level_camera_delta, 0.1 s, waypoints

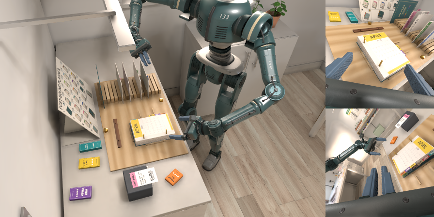R -67 904 1207, 40 34 -85, -80 59 -14, 9. L 86 1050 889, -79 46 39, 41 -7 91, 110. Base. Camera 1199, 1 72 70, 100 -2 0

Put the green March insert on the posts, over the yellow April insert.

R469530569506493524501 L499500499499500500500 B500501500
